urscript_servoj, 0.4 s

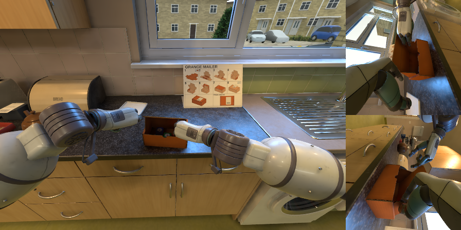R joints 82 53 -67 132 9 -42 -1, 700 -53 109, 90 -1 -44, 13 97 23, 0, tips 20 41 153, 26 58 153, 8 56 78. L joints 63 53 -30 137 37 -67 -13, 674 189 149, 70 22 -68, -46 87 -18, 38, tips 21 -18 153, 21 -98 155, 8 -54 93. Torso joints 428. Base. Head 0 34. Camera 228 0 490, 83 0 -56, 0 -100 0
servoj([1.4294, 0.9319, -1.1666, 2.3042, 0.1624, -0.7412, -0.0100]) # right
rq_move(255) # right
set_thumb([0.020, 0.041, 0.153]) # right
set_index([0.026, 0.058, 0.153]) # right
set_middle([0.008, 0.056, 0.078]) # right
servoj([1.1029, 0.9327, -0.5195, 2.3879, 0.6382, -1.1676, -0.2319]) # left
rq_move(173) # left
set_thumb([0.021, -0.018, 0.153]) # left
set_index([0.021, -0.098, 0.155]) # left
set_middle([0.008, -0.054, 0.093]) # left
set_torso([0.428])
set_base([0.000, 0.000, 0.0000])
set_head([-0.0009, 0.5931])

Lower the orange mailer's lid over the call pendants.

servoj([1.4295, 0.9324, -1.1672, 2.3026, 0.1645, -0.7385, -0.0098]) # right
set_thumb([0.027, 0.054, 0.149]) # right
set_index([0.028, 0.047, 0.148]) # right
servoj([1.3763, 0.7492, -0.5730, 2.2362, 0.7901, -1.7071, 0.0140]) # left
set_middle([0.008, -0.054, 0.094]) # left
set_head([-0.0029, 0.5932])
